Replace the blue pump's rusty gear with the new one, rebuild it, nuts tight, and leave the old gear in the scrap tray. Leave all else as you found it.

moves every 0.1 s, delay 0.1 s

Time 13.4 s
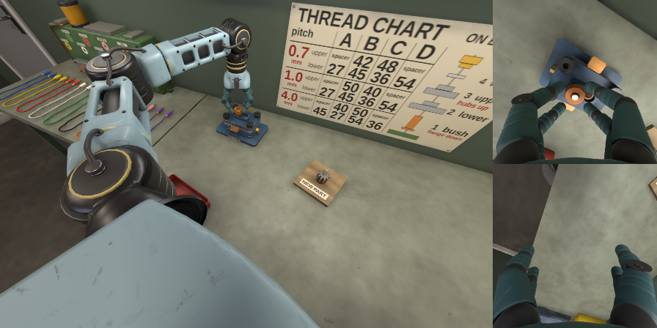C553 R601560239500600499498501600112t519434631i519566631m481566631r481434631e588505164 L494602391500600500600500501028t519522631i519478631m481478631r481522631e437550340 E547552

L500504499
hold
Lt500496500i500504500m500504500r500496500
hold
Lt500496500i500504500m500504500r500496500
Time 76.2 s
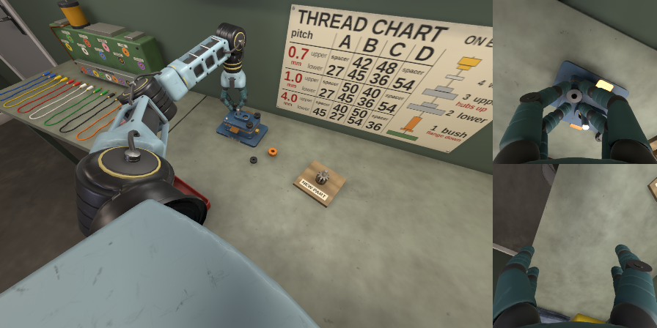C553 R602561239499600499497501600112t519434631i519566631m481566631r481434631e589506164 L491605402500600500596500472010t518513631i519487631m481487631r481516631e445563341 E547552

L497500494500582500500
L497500494500582499500m500501500r500495499
L499501497500581500500t500494500i500505500m500505500r500494500
L501503500500581500500
L502504501500577500500t500494500i500503500m500505500r500495500
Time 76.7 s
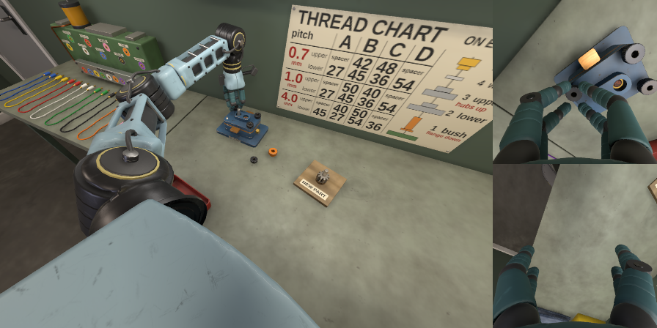C553 R602561239499600499497501600112t519434631i519566631m481566631r481434631e589506165 L490606402500600500518500402005t518510631i519488631m481489631r481511631e445562342 E547552

L500502500500557500500t500495500i500499500m500505500r500495500
L499500498500533500500t500498499i500502499m500501499r500498499
Lt500495497i500510496m500507497r500491496
Lt500492495i500516493m500512494r500486493
Lt500493497i500513495m500511495r500488495
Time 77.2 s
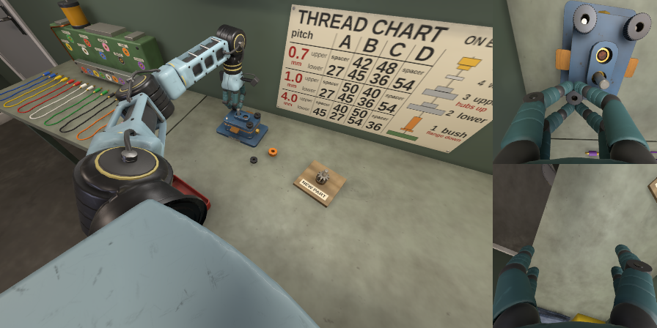C553 R602561239499600499497501600112t519434631i519566631m481566631r481434631e589506164 L490607402500600500459500409000t518504630i519492631m481493630r481506630e444561341 E547552

L500499499
hold
L500499499500496500500
L500499499500476500500
L500499499500452500500
L500499499501433500500
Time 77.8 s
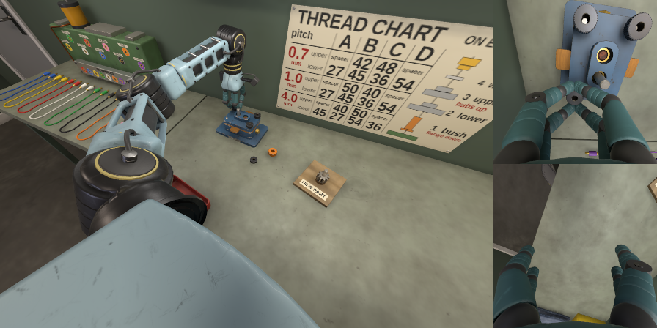C553 R602561239499600499497501600112t519434631i519566631m481566631r481434631e589506164 L490607402500600500470500405000t519505631i519493631m481494630r481506630e444562342 E547552

L500499499501424500500t500492496i500512494m500511495
L500499499500420500500t500491496i500514494m500512495r500488494
L500499499500419500500t500490495i500515492m500514493r500486492
L500499499500419500500i500516492m500515493r500485492e504506500
L500499499500419500500
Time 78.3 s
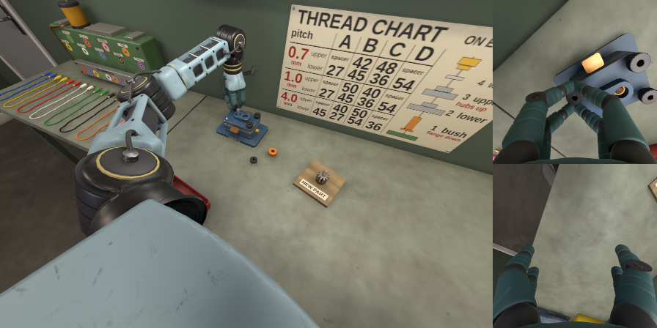C553 R602561239499600499497501600112t519434631i519566631m481566631r481434631e589506164 L490607402500600500566500425000t519505631i519494631m481494630r481505630e445563341 E547552

L500499499501419500500
L500499499500419500500
L500499498500419500500
L500499498500419500500
L500499498500419500500
